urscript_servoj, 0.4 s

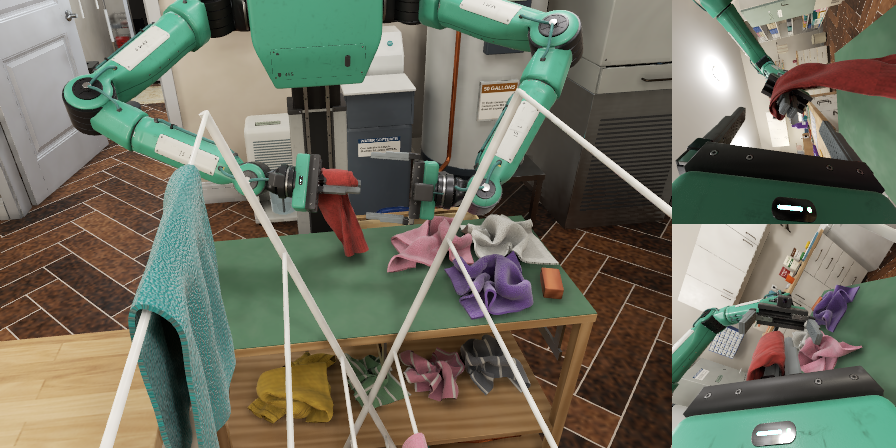R joints 67 39 -101 104 40 18 74, 546 35 1025, 21 98 -7, 61 -18 -77, 4. L joints 83 37 -124 84 25 65 114, 559 72 1030, -22 -97 6, 33 -13 -94, 110. Torso joints 741. Base. Camera 1498 -81 1531, -85 7 -53, 10 99 -4
servoj([1.1765, 0.6844, -1.7695, 1.8082, 0.7023, 0.3080, 1.2918]) # right
rq_move(247) # right
servoj([1.4470, 0.6521, -2.1591, 1.4589, 0.4380, 1.1351, 1.9840]) # left
rq_move(0) # left
set_torso([0.741])
set_base([0.000, 0.000, 0.0000])

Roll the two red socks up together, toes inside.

servoj([1.1752, 0.6842, -1.7693, 1.8065, 0.7021, 0.3128, 1.2921]) # right
rq_move(254) # right
servoj([1.4236, 0.5881, -2.1149, 1.5074, 0.4653, 1.0189, 1.9605]) # left
set_base([0.000, 0.000, 0.0001])
